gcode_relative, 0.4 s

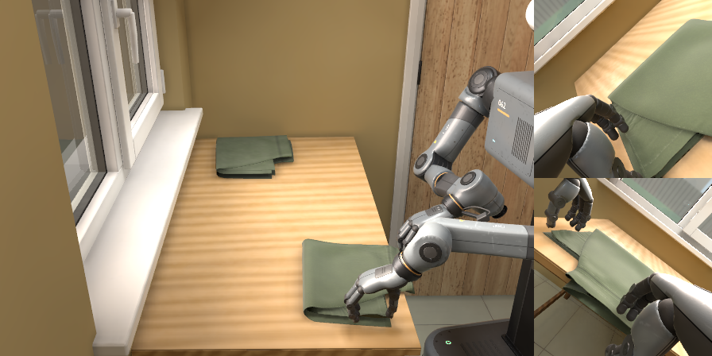R 427 141 34, 17 3 -99, 98 -15 16, 43, tips 17 17 123, 26 76 124, 6 77 124, -15 74 121. L 617 334 37, 1 0 -100, -94 35 -1, 55, tips 17 -11 124, 27 -82 125, 6 -82 124, -16 -82 121. Base. Camera 1008 1294 880, -15 -88 -45, -98 17 -2

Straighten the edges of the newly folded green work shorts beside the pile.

T1 G91 G1 X7.9 Y-3.3 Z25.5 A0.2 B2.3 C0.0 S40.6
T1 M100 (thumb) 0.1 -1.3 0.5
T1 M100 (index) -0.3 0.6 0.3
T1 M100 (middle) 0.0 -0.4 0.3
T1 M100 (ring) -0.1 2.8 0.0
T2 G91 G1 X10.6 Y-12.6 Z3.9 A0.0 B0.0 C0.0 S55.5
